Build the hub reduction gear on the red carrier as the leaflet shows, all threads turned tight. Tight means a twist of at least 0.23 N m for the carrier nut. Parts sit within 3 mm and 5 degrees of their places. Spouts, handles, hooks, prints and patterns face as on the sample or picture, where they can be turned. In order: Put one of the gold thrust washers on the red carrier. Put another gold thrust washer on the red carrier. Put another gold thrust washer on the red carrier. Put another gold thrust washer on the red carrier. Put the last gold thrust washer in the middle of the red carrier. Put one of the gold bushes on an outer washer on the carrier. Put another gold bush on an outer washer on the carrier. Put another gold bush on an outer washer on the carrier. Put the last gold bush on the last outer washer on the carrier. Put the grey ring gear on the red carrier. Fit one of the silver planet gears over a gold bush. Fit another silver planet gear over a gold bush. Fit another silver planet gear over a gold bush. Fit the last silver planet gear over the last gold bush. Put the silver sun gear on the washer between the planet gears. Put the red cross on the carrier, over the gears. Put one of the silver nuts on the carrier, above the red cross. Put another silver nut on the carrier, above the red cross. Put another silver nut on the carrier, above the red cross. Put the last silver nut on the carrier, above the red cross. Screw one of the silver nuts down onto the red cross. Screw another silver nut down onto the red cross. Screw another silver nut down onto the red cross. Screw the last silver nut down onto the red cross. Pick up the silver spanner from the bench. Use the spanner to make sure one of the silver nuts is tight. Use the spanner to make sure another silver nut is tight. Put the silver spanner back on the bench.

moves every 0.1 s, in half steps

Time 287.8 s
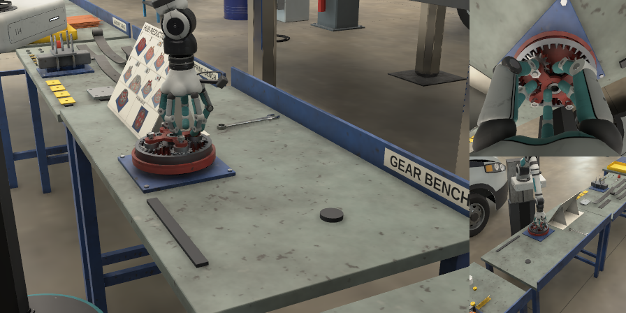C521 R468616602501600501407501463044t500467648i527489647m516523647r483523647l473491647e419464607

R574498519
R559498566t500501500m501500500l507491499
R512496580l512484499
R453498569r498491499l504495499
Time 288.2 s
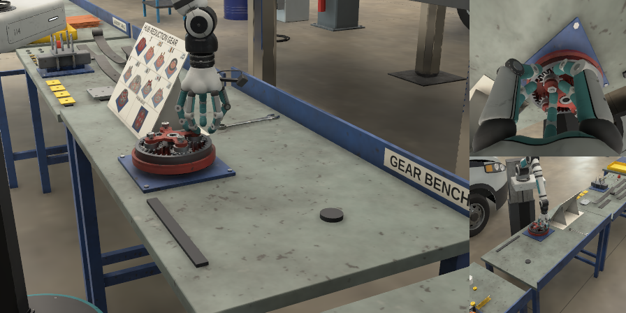C521 R477616610500600500407500464046t500471647i528491646m517523647r486532648l472492647e422467612

R424500524r497489498l501499500
R414502472m488501499r499497499
R454500434m489499498
R498502414i497509499m497499499l500501500
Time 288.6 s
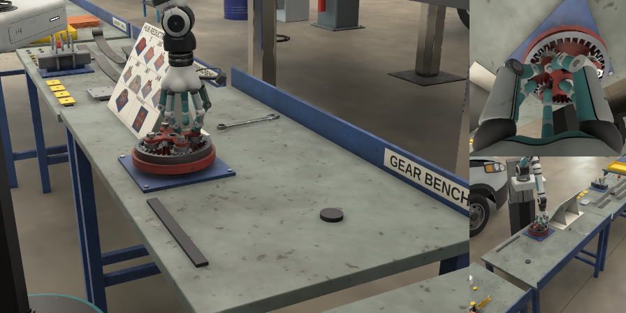C521 R466616610502600500407501463042t500471647i530481647m518524647r483523646l473490647e418462611

R551502440i498506499m499500500
R577508483t500503499i499502500
R570500539i500501500
R543498579m501500500l506485502
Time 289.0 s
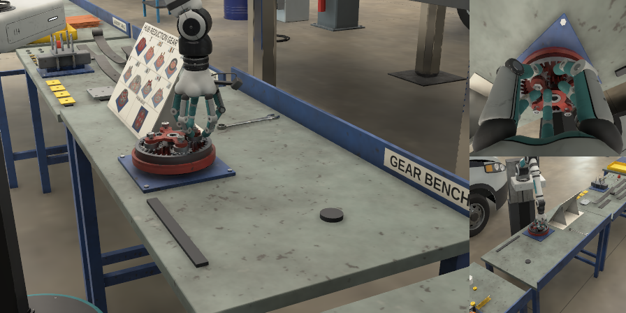C521 R476616604499600501407500463041t500472646i528491647m516523647r483524647l466509644e422467608

R491500578t500499500l507479502
R440502553r501492499l502495500
R415500499m496500500r500497499l500499500
R418502451m484507501r500499500l499502500
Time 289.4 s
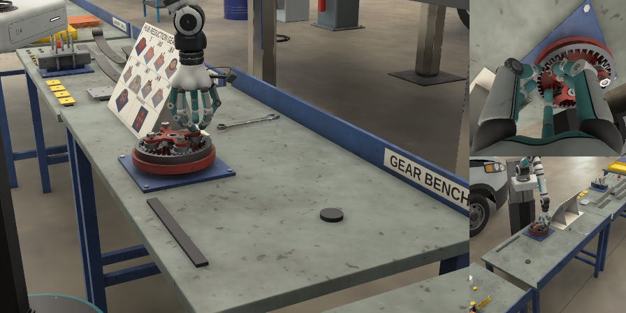C521 R470616613501600499407501463044t500471646i528487647m525520646r484524647l473490646e420463614

R468502426m491504500
R521506422i500508501m497501500
R567504452t500505499i500502500
R581506506m501500500
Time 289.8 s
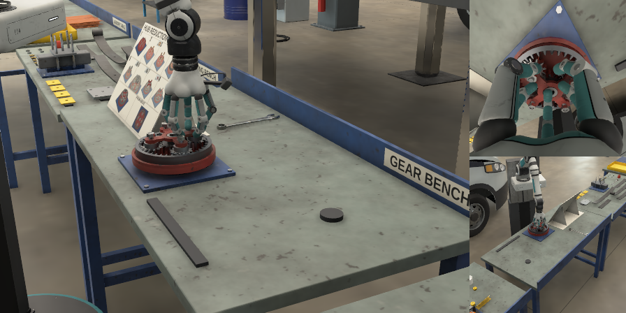C521 R471616600500600501407500464042t500470647i528491647m515524646r483524647l469499646e420465606

R561498558
R524498585m501500500l505479504
R489498551l503480503
R461498492r498492499l500495501
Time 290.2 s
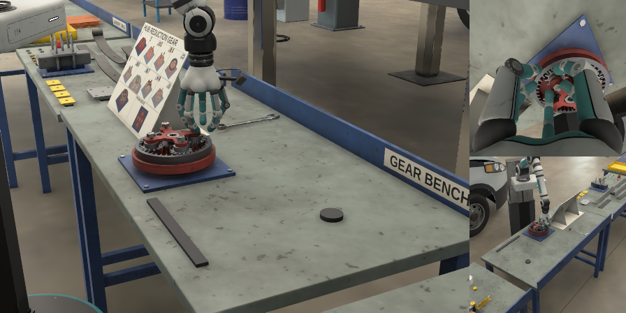C521 R477616612500600500407500463045t500471646i528491646m522524647r483526647l473490647e422467613

R458498466r500497499l499500500
R479496478m496500500r500499500l499502500
Rm499500500
hold
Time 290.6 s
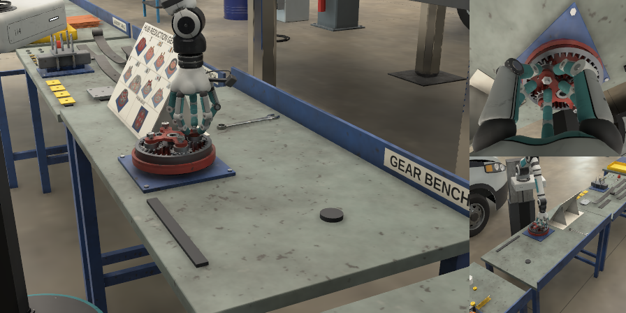C521 R472616607501600500407501464042t500471646i528491646m516524647r483524647l472491647e421465611

hold
R496486497
R494470494
R491456480
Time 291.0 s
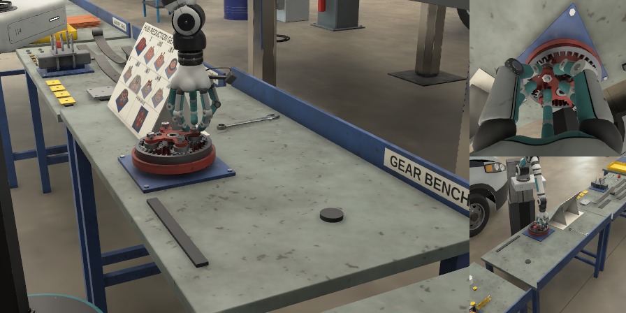C521 R472613607501600500407501464042t500471646i528491646m517524647r483524647l472491647e419463611

R485452460
R478466439500498500500
R473490426
R475518434500498500500
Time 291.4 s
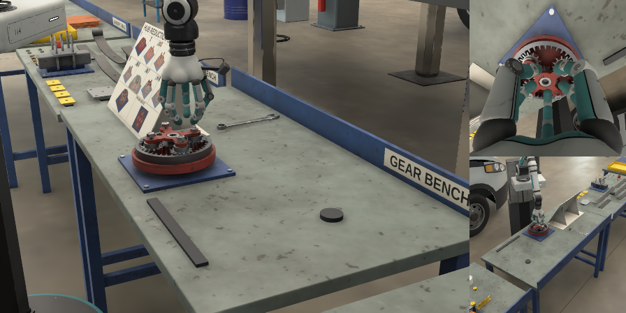C521 R468607598501600500407501463042t500471646i528491646m517524647r483524647l472491647e414458604

R481540453
R488542474
R496530489
R497516495
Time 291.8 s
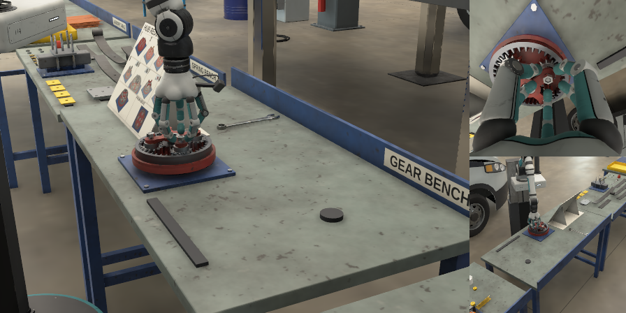C521 R465615589501600500407501463042t500471646i528491646m517524647r483524647l472491647e417463600

R497506499
hold
hold
R492500514
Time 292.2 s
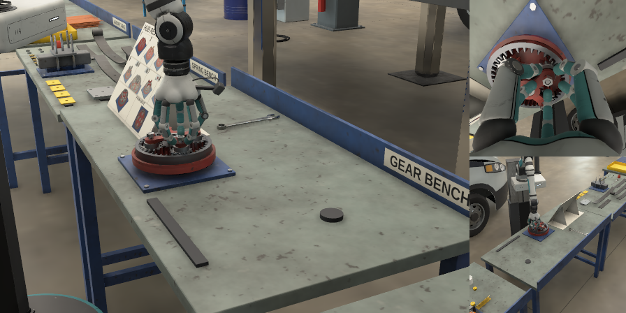C521 R465616589501600500407501463042t500471646i528491646m517524647r483524647l472491647e418463600

R482500526499500503500
R468500504
R460500469500500500500
R490500444
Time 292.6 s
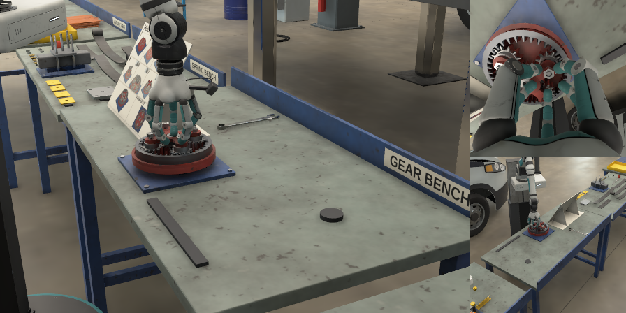C521 R460616589500600500407500463043t500470647i529491647m517524647r483524647l472491647e416462600

R533498441
R564500472t500507498
R573498521
R551498563l508494499
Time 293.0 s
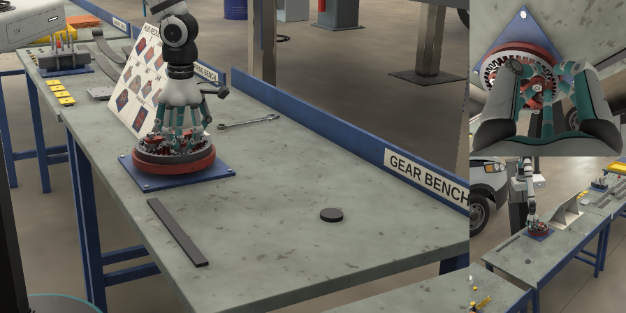C521 R470616585499600501407500462042t500471646i528491646m517524647r483524647l465497648e419466598

R500500582l509493498
R450500562t500499500r498489498l503498499
R418498520r497490498
R418500467m489499498r499497499
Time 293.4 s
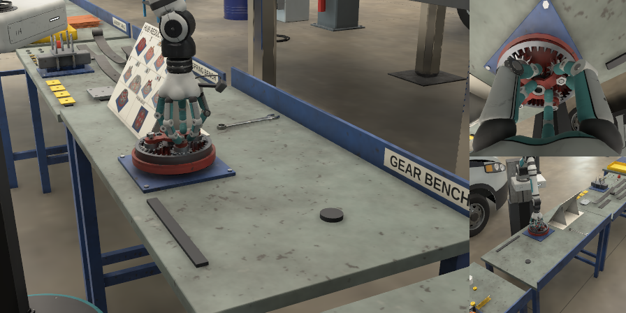C521 R463616595500600499407500462046t500471646i529489647m525524648r484524646l473491646e417462603

R456498428m490499498
R507502421i495512498m497500499r500501500
R560500442t500506498m499501500
R577500490t500511498i499501500
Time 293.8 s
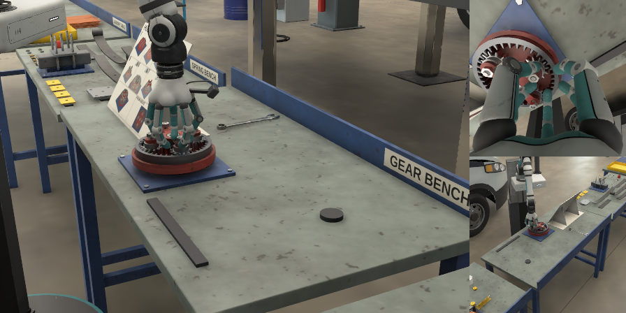C521 R463616582499600500407500462043t500469647i528491646m516523646r483523646l469495647e417464596

R572496545t500503499l503497500
R534496575l509490500
R478500581t500499500l507494499
R436498546r498487499l502498500
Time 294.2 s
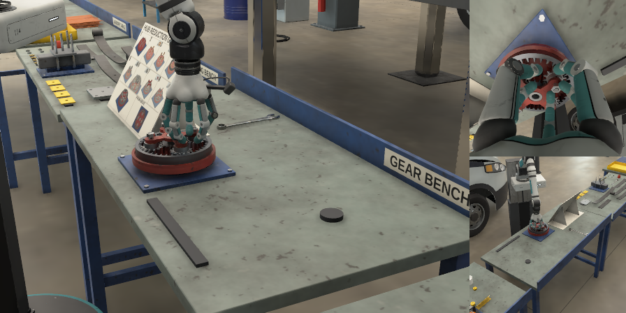C521 R470616594500600500407500462047t500472646i528491647m524524647r483528647l472492647e420465603

R412498498m494498499r500494499l501499500
R429500450m483500498r500498500
R475500420i497505499m494499499
R527500428i494511497m498500500
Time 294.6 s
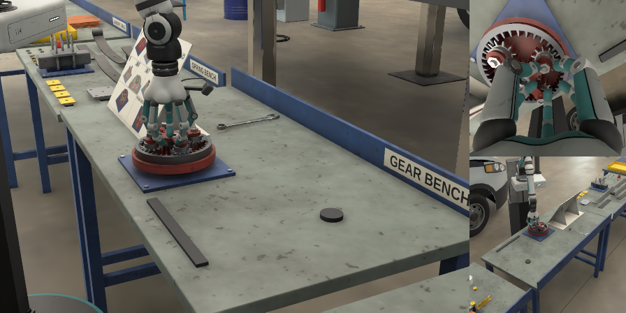C521 R459616587500600500408500462047t500462649i529489647m516523646r483523646l473491647e416461598

R572500456i498503499
R576500513t500506498
R561498560t500501500m501500500l506495499
R514498579l511489499
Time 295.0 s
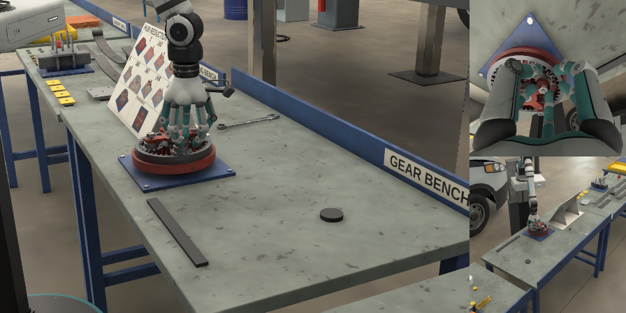C521 R470616585499600501407500462043t500471646i527491646m517523646r484527647l466497647e420467599

R458498573r498491499l504496499
R427498529r497488498
R412500477m491498499r499496499l500499500
R451498436m487499498r499499500
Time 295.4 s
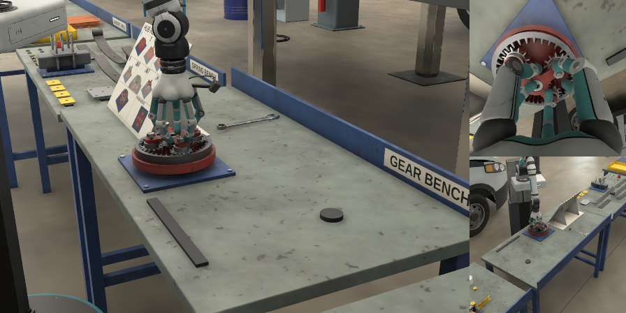C521 R461616593501600499408501462043t500471647i529480647m521524647r484524646l473491646e416461602

R493500417i498511499m496500499
R549500439i496508499m498501500
R576500476t500510497i499502499
R569498535t500503499
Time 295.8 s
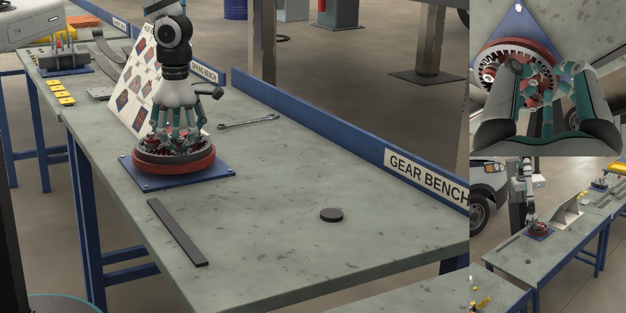C521 R466616582499600501407499462042t500471647i527492647m517524647r483524647l464502647e418465596

R548496574i500499500l509491500
R488498577l510491499
R441498560r496487499l503498500
R417500507r498492498
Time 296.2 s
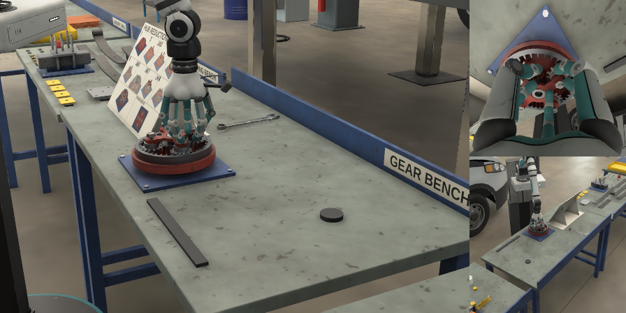C521 R467616595500600499407500462049t500471646i528491647m531524648r484526647l473491646e419463604

R421500459m488497498r499497499
R470498425m493498498r499499500
R516502421i497512499m498499499
R564506451i498504499
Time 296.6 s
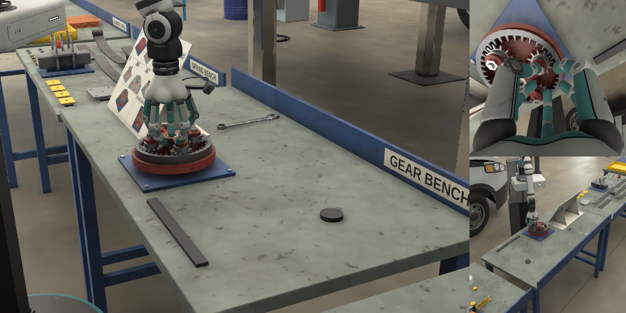C521 R461615584501600500407501462042t500471646i528490647m517523646r483523646l473491647e416462597

R581508501
R563500552
R528500580l507480502
R469504572r499495499
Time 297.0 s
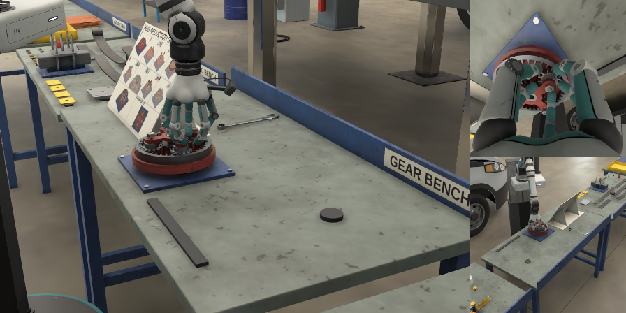C521 R471616588499600501407499462045t500471646i527491646m517523646r487533647l471495647e420466601

R429502541r497490499l501498500
R414500485m496500500r500497499
R430502443m486505501r500499500
R484504422i502508500m493503500
